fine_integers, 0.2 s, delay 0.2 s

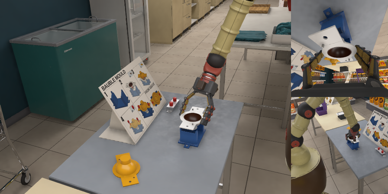R 590 157 100, 22 57 -79, -93 37 0, 107. Camera 315 1196 746, 39 -81 -45, -91 -40 -6
58985,15724,10037,-14393,21129,4933,10660

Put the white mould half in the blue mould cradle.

58965,15664,7244,-14368,21161,5031,9696
